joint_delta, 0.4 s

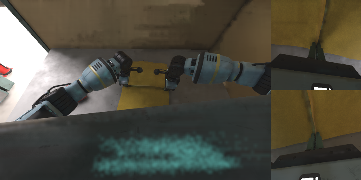R joints 83 47 -93 103 68 -75 -17, 439 -236 816, 1 -1 -100, 97 -23 1, 5. L joints 69 5 -66 72 49 -93 -47, 496 10 816, 0 -1 -100, -97 23 0, 5. Torso joints 477. Base. Camera 129 -7 1380, 49 -6 -87, -11 -99 0

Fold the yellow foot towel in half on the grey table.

R525516517535523464508495 L518506515535515459517499 B500500500
